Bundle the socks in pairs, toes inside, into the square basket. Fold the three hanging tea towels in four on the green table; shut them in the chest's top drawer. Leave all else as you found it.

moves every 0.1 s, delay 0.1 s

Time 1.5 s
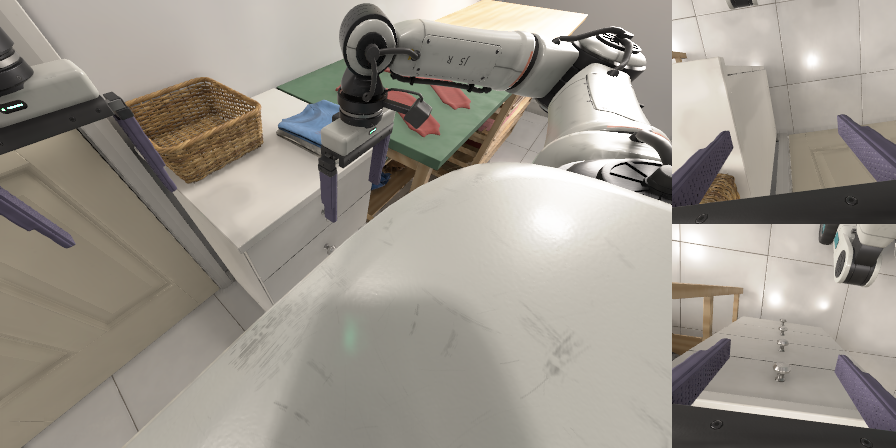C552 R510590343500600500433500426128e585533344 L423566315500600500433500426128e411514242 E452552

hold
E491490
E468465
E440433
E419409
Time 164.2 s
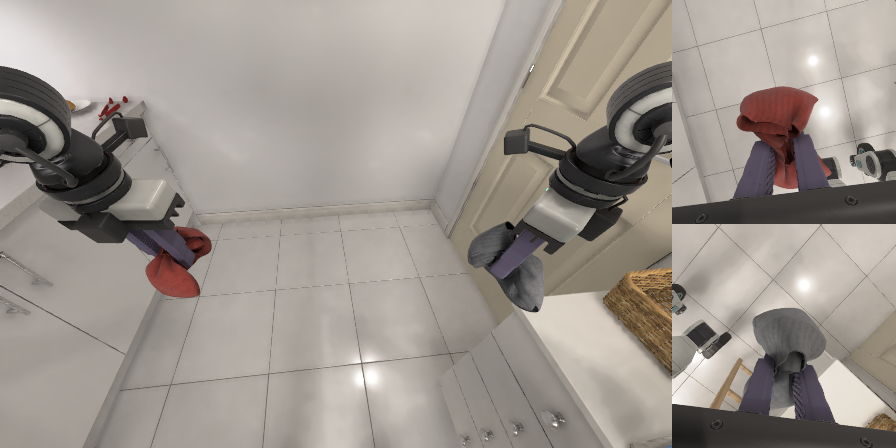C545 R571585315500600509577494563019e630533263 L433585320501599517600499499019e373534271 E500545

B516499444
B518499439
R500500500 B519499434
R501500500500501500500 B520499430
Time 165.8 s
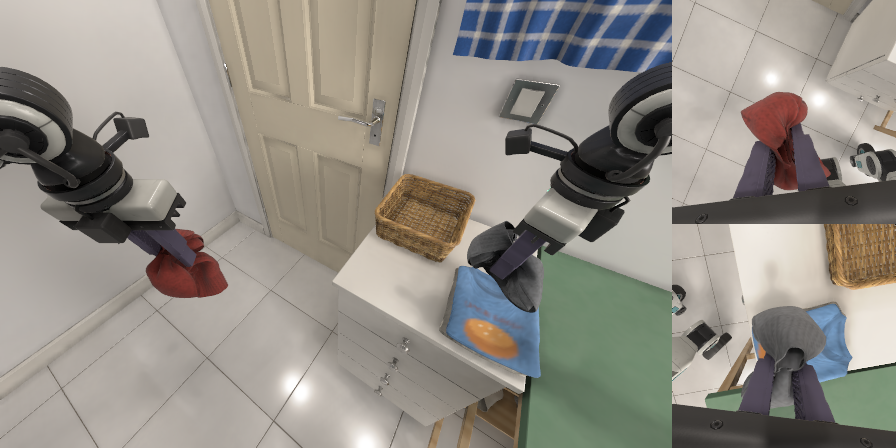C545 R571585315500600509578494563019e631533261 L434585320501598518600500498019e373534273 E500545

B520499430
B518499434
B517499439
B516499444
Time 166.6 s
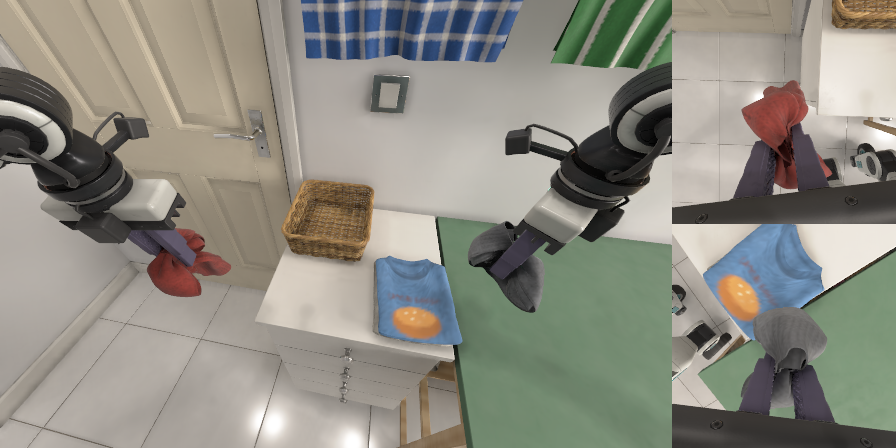C545 R571585315500600509578494563019e630533263 L434585320501598518600500498019e372534270 E500545

B508500473
L500500500500500500500 B506500480
L500500500 B504500487
R500499500 L499500499 B501500494
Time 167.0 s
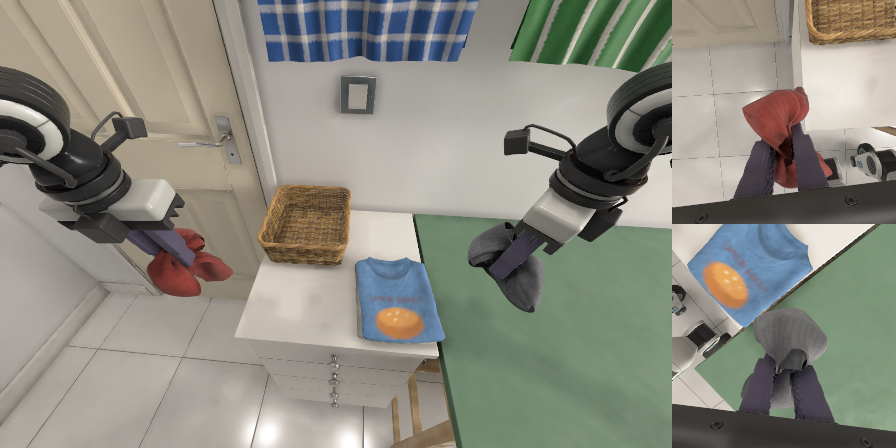C545 R571585315500600509578494563019e629533264 L434585320501598517600500498019e372534268 E500545

R499499500 L499500499
hold
hold
hold
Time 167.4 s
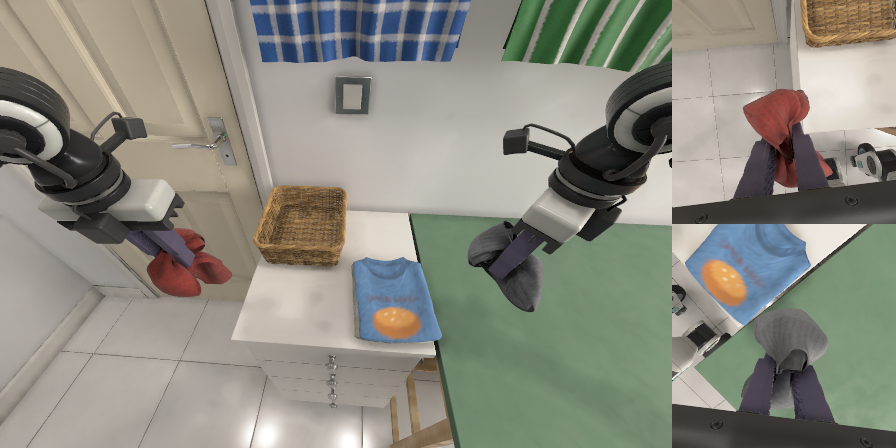C545 R571585315500600509578494563019e629533265 L433585320501598518600500498019e372534267 E500545

hold
hold
hold
hold
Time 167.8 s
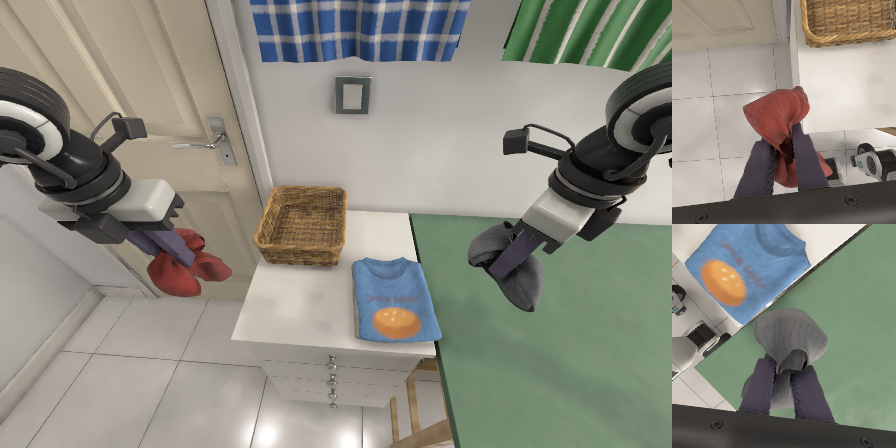C545 R571585315500600509578494563019e629533265 L433585320501598518600500498019e372534267 E500545

hold
hold
hold
hold
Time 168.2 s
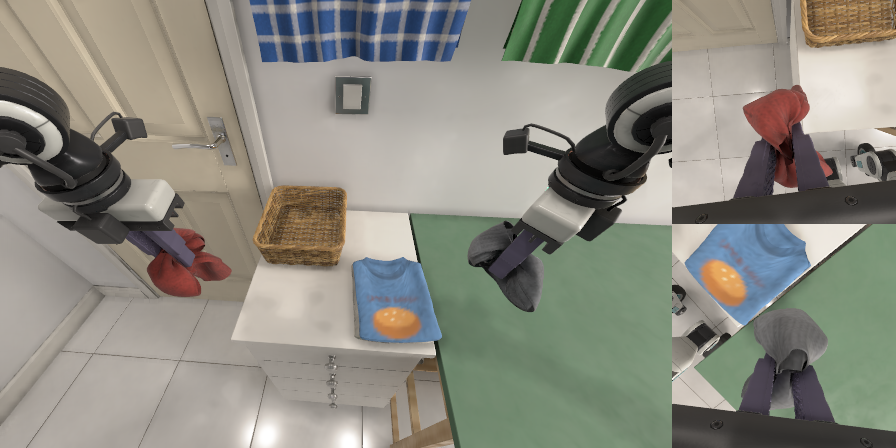C545 R571585315500600509578494563019e629533265 L433585320501598518600500498019e372534267 E500545

hold
hold
hold
hold
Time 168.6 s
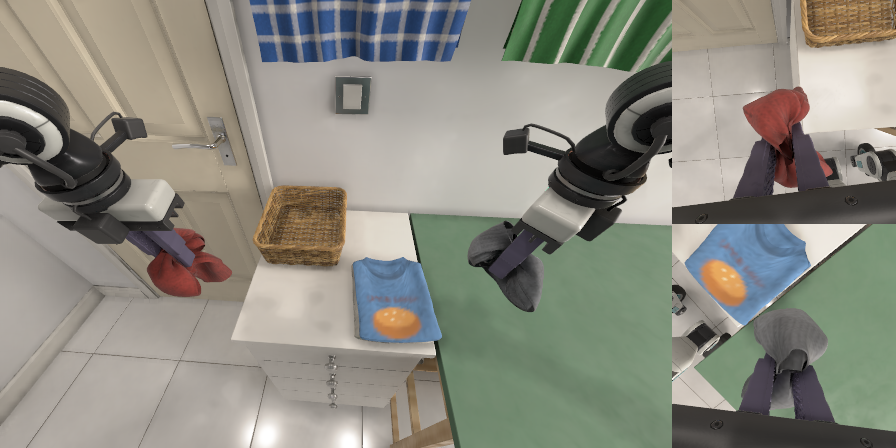C545 R571585315500600509578494563019e629533265 L433585320501598518600500498019e372534267 E500545

hold
hold
hold
hold
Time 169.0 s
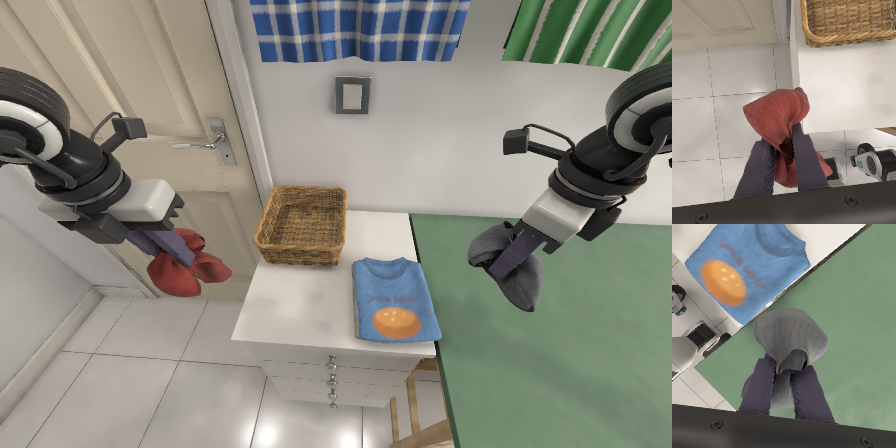C545 R571585315500600509578494563019e629533265 L433585320501598518600500498019e372534267 E500545

hold
hold
hold
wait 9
R491501506501502501500
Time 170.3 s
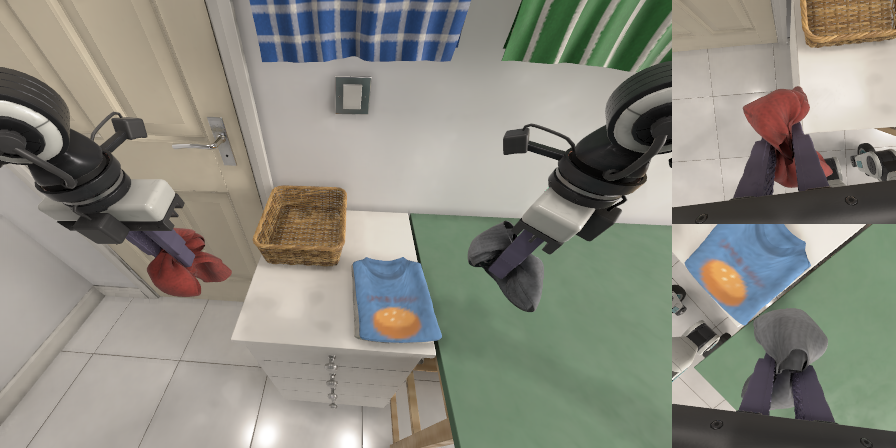C545 R571585315500600509578494563019e629533265 L433585320501598518600500498019e372534267 E500545

R482502513502504502500
R476503518503506501500
R473504520503507501500
R470505521503507502500
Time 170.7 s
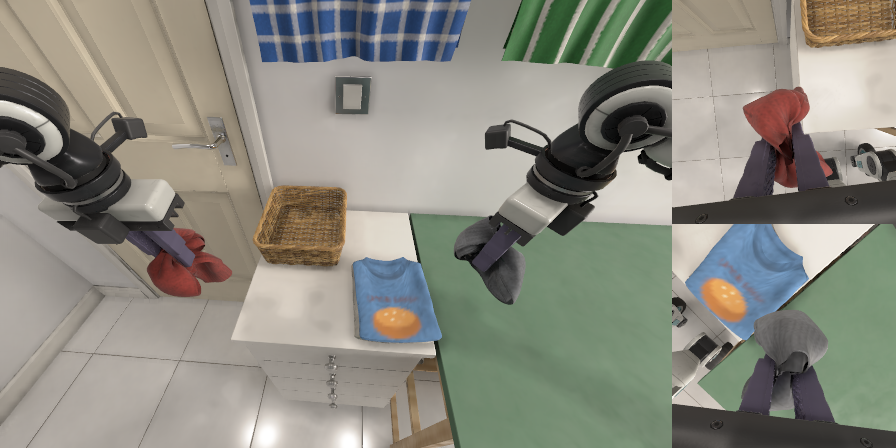C545 R563586321499599512582494557019e623533274 L433585320501598518600500498019e372534267 E500545

R467505523504508503500
R465504526505509503500
R464504527505509503500
R462505527505509504500
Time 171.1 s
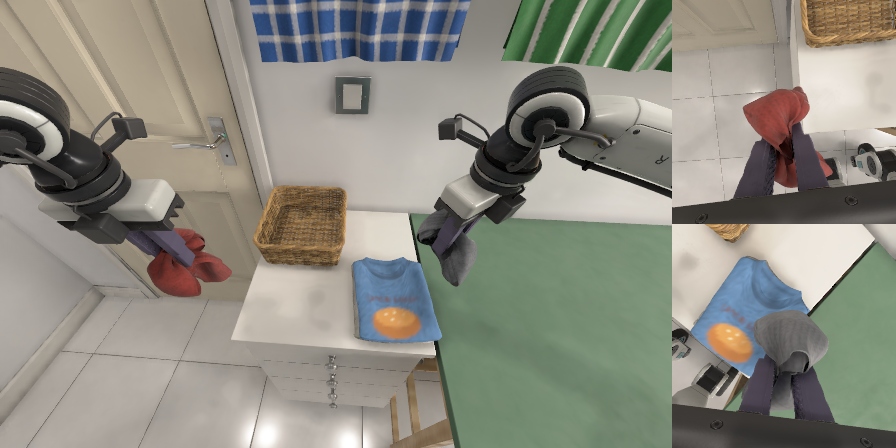C545 R548588332498598517589494546019e613535286 L433585320501598518600500498019e372534267 E500545

R460505528505509504500
R460505529505510504500e468499523
R460506529505510504500e467500520
R460505529505509504500
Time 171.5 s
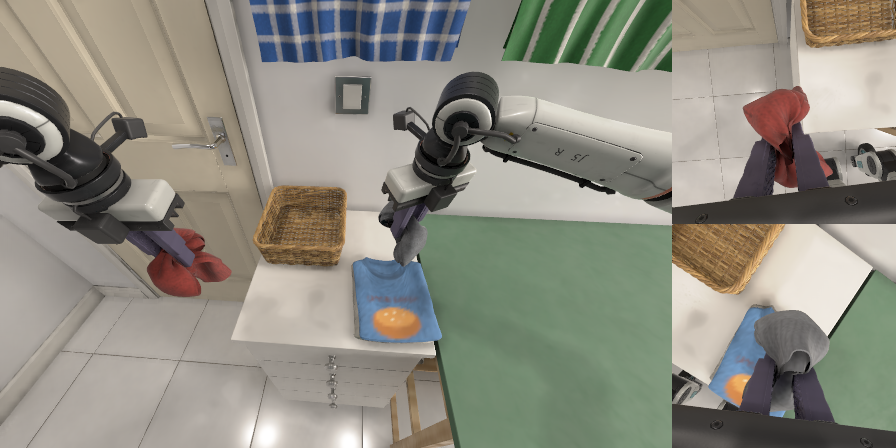C545 R530590345496597524595496532019e598535297 L433585320501598518600500498019e372534267 E500545

R461505529505509505500
R462505528505509505500
R463504527504509505500
R464504526504509505500
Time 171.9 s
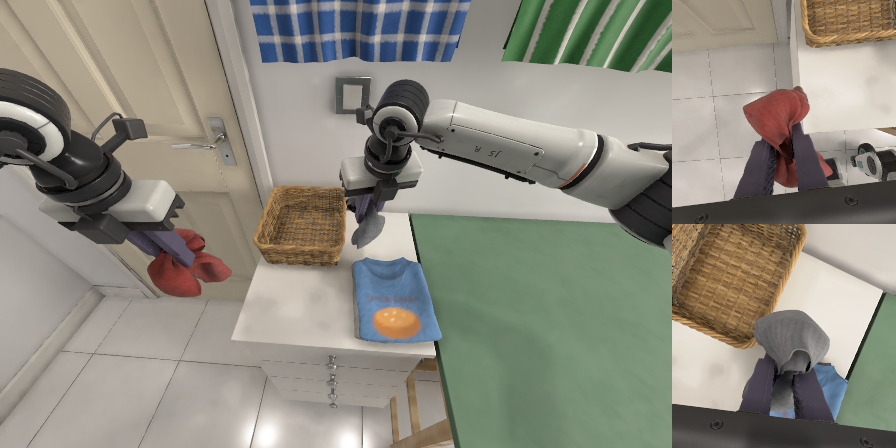C545 R513593358493595531598501518019e582537303 L433585320500598518600500498019e372534267 E500545

R467504525504508504500
R470503523504507504500
R472503521504506504500
R476503518504505503500
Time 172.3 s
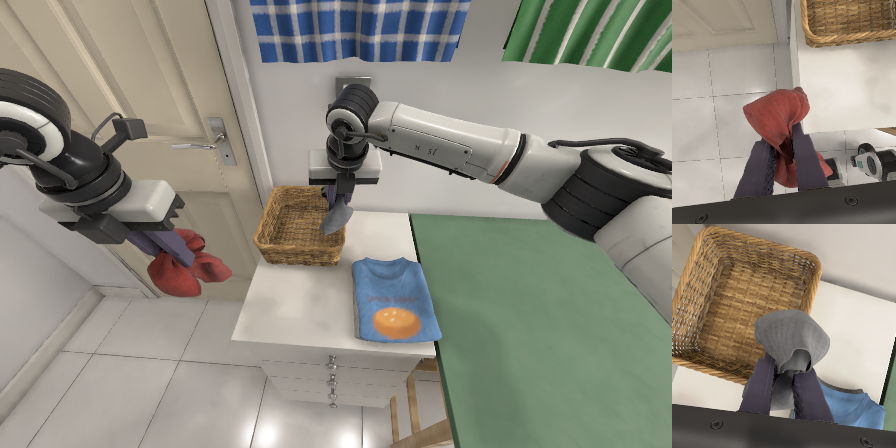C545 R499595368492593536600506506019e567539306 L433585320501598518600500498019e372534267 E500545

R480504515503505503500
R489515512
R496526510
R498531509
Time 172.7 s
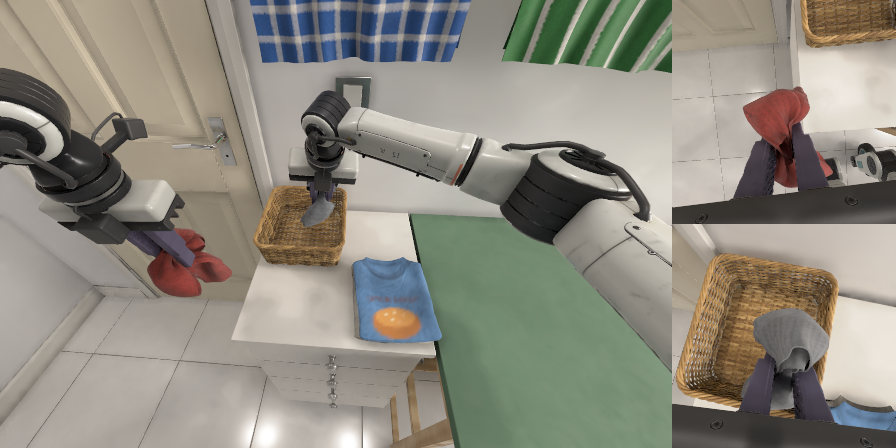C545 R492600374491592539600509501019e559542306 L433585320501598518600500498019e372534267 E500545

R499531509
R499531508
R499529508
R499518505
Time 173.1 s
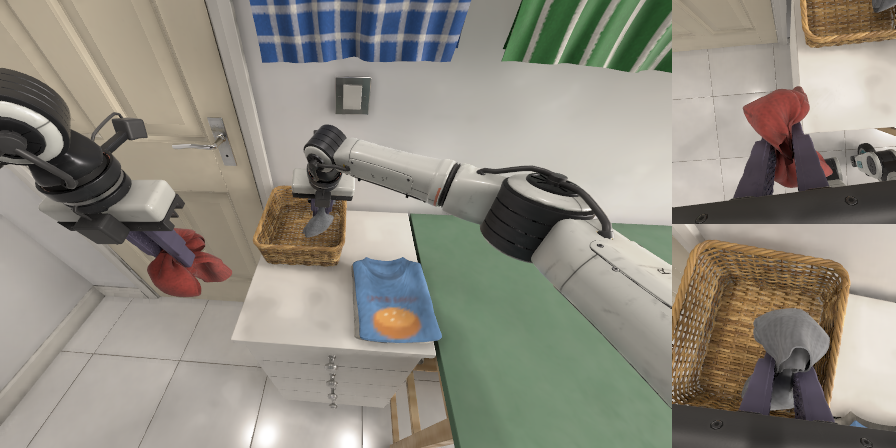C545 R491614378491592539600509501019e555549305 L433585320501598518600500498019e372534267 E500545

hold
hold
hold
hold
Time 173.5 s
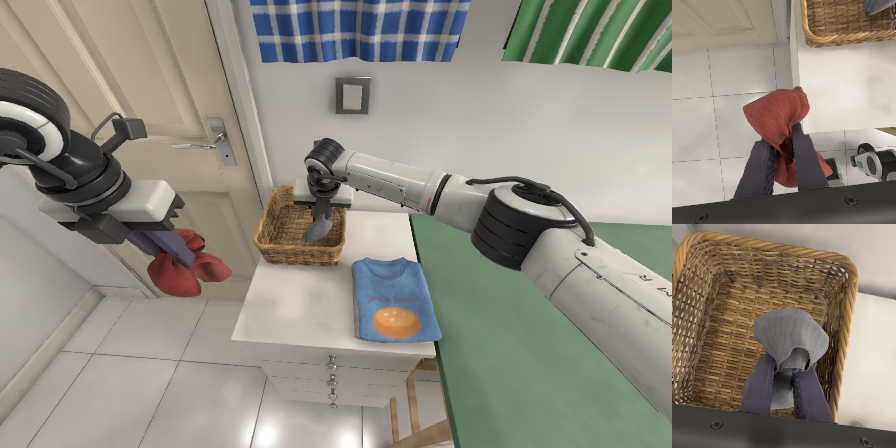C545 R491617379491591539600510501019e555549305 L433585320501598518600500498019e372534267 E500545

R500500500
hold
R500505501
R500512502
R500515502
R500514502
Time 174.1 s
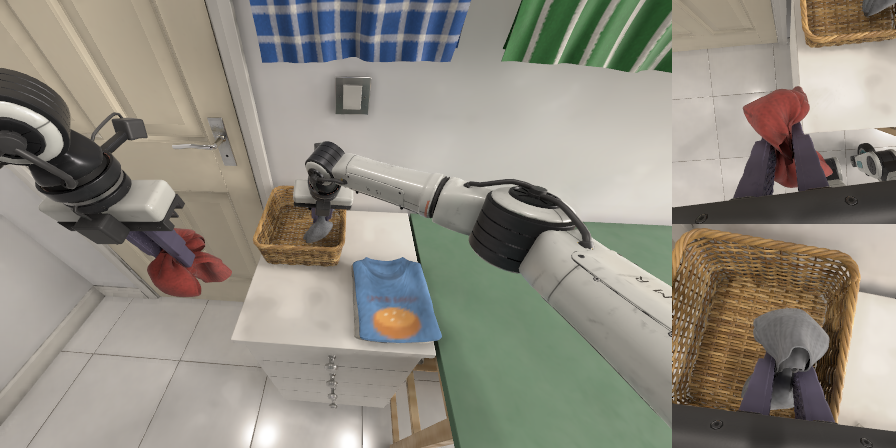C545 R491620380491591539600509501019e554551304 L433585320501598518600500498019e372534267 E500545

R499515502501500501500
R499515503
R499513504
R499510504
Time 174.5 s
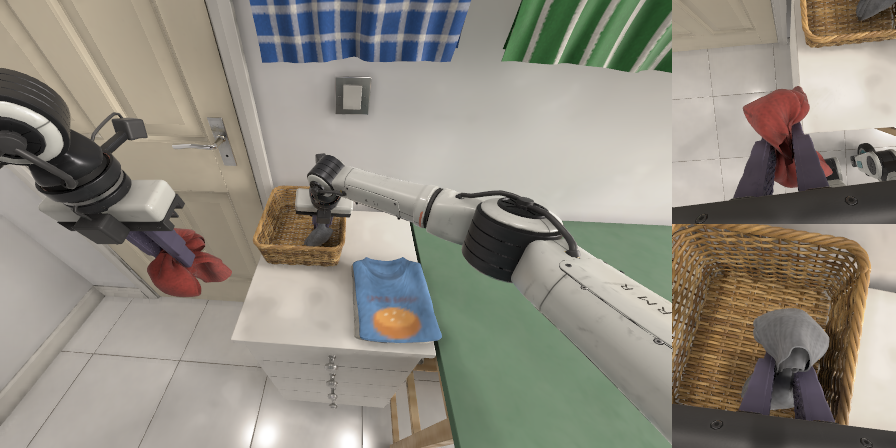C545 R490627381490591540599510501019e551554303 L433585320501598518600500498019e372534267 E500545

R500509504
R500509504
R499509504
R499509504
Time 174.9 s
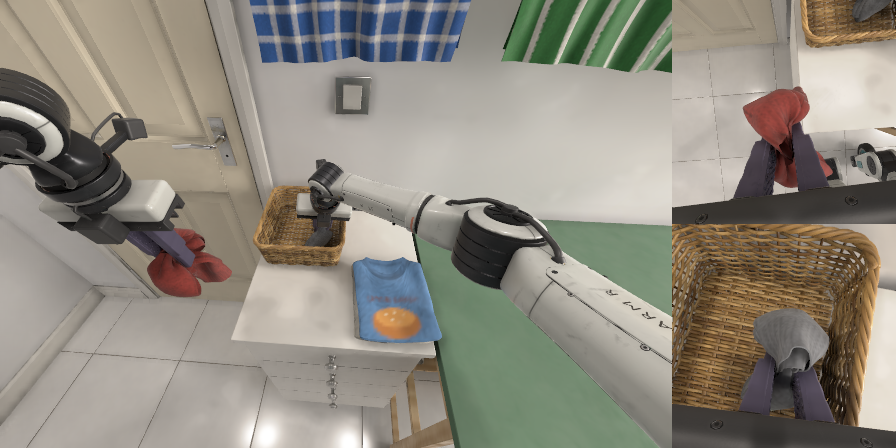C545 R490631383490591540599510501019e548556303 L433585320501598518600500498019e372534267 E500545

R499506503
hold
hold
R500500500500500500511
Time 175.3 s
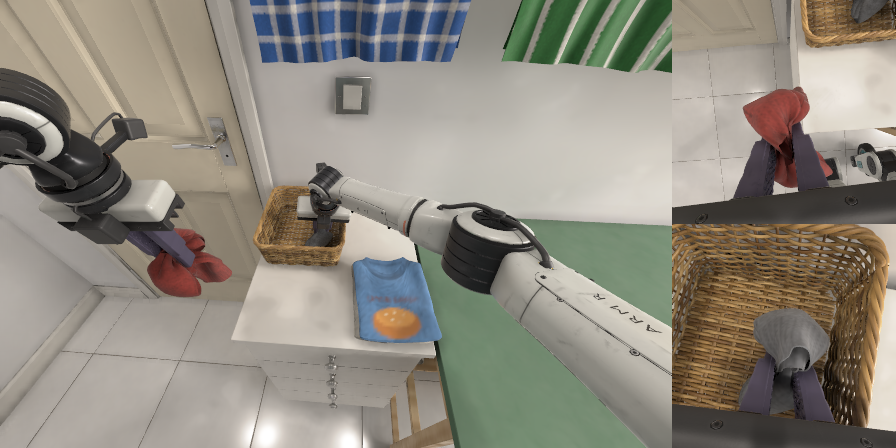C545 R490633384490591540599510501019e546557302 L433585320501598518600500498019e372534267 E500545

hold
R499500500500500500523
hold
R499499501500500500523
R499499501
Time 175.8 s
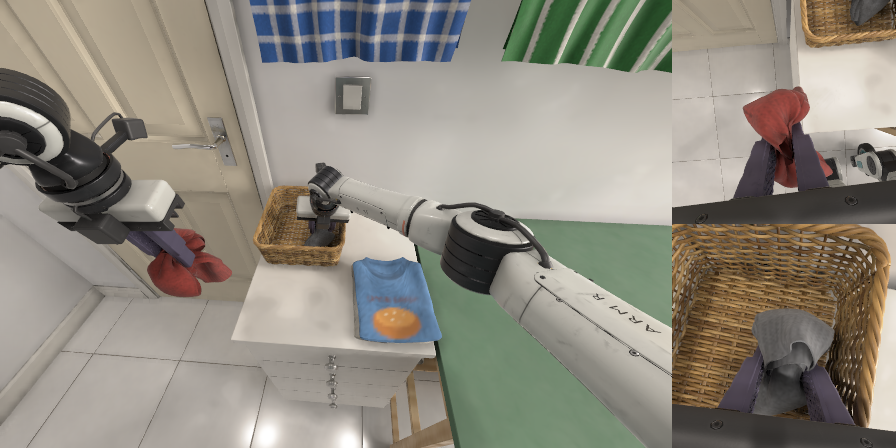C545 R490633384490591540599510501052e545557302 L433585320501598518600500498019e372534267 E500545

R499500500500500500513
hold
R500500500500500499512
R499500500
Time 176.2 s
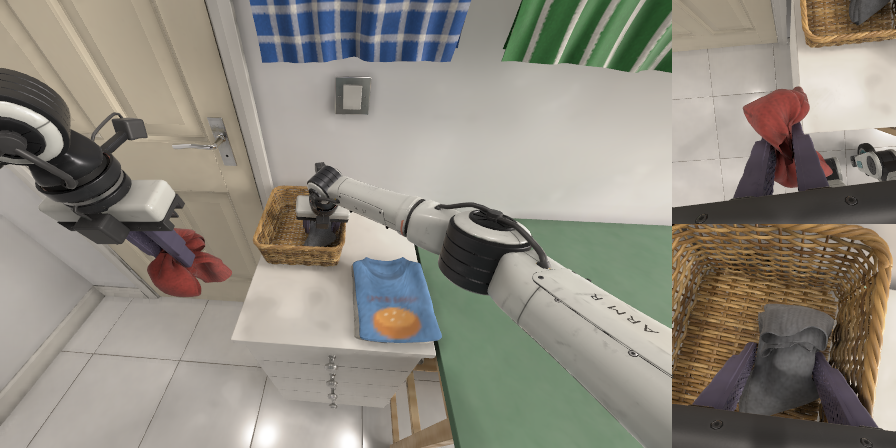C545 R489633384490591540599510501077e545556302 L433585320501598518600500498019e372534267 E500545

hold
hold
R500499500
R500492497
